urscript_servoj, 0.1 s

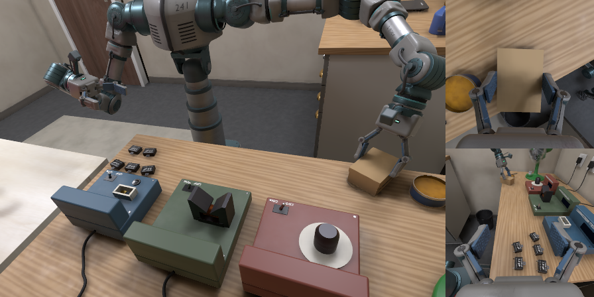R joints 26 21 -8 124 -91 77 -41, 429 -47 190, 14 97 -22, 99 -11 12, 96. L joints 25 95 -39 75 -54 58 -64, 419 654 47, 38 -26 -89, -55 -83 0, 73. Torso joints 285. Camera 952 516 515, -70 -33 -63, -32 94 -13
servoj([0.4610, 0.3636, -0.1421, 2.1594, -1.5864, 1.3524, -0.7207]) # right
rq_move(0) # right
servoj([0.4359, 1.6665, -0.6815, 1.3019, -0.9399, 1.0183, -1.1161]) # left
rq_move(61) # left
set_torso([0.285])

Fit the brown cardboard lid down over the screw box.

servoj([0.4618, 0.3632, -0.1429, 2.1588, -1.5871, 1.3523, -0.7202]) # right
servoj([0.4362, 1.6622, -0.6790, 1.2987, -0.9439, 1.0213, -1.1148]) # left
rq_move(15) # left
